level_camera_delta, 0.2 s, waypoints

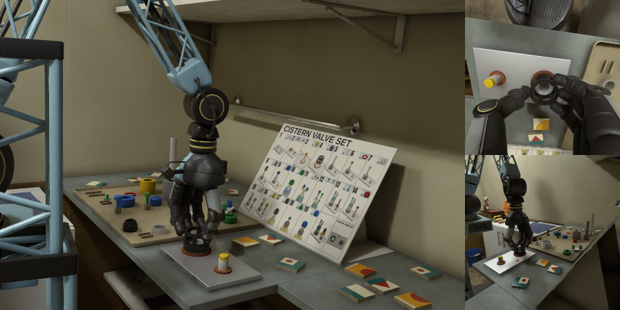R -53 379 1055, -1 100 0, -61 0 79, 51, tips 0 -34 175, 30 27 176, 0 40 178, -30 27 176. Base. Camera 447, 1 19 98, 100 -6 0

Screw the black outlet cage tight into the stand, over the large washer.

R498500500500551499485t500513497i500498500m500486498r500499500 B500500500
